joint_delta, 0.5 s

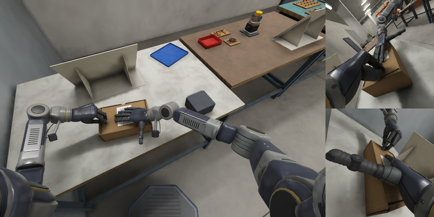R joints 15 45 -84 70 78 -33 -42, 448 138 813, 6 28 -96, 19 94 28, 96, tips 122 2 32, 30 144 97, 5 155 100, -17 146 97, -40 123 85. L joints 75 37 -61 71 94 -91 -90, 441 283 867, 15 -41 -90, -29 85 -43, 0, tips 16 -49 121, 23 -52 126, 6 -49 123, -10 -44 54, -22 -43 50. Torso joints 610. Base. Head 0 55. Camera 102 -1 1461, 57 0 -82, 0 -100 0

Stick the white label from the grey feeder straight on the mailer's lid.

R542506528472555445409500t500498500i496504495m496491510r499500500l500500500 L498498497492494503495500t503476485i496518491m498514492r500501502l500501502 T499 B500500500 E500500
